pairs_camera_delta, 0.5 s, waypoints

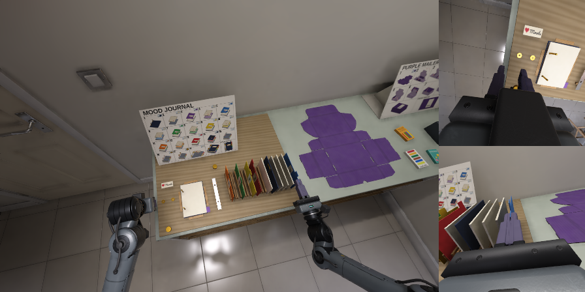R 347 161 799, -21 -86 46, 98 -19 10, 0. L -279 233 717, -5 23 97, 98 -19 10, 30. Base. Head 0 62. Camera 1689, 0 -47 -88

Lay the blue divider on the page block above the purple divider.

R: position x=-15 y=-56 z=-111 rotation rx=-0.5 ry=-2.3 rz=+1.2 grip=-1 | L: position x=+0 y=+0 z=+0 | base forward=+0 left=+0 turn_left=+0.0
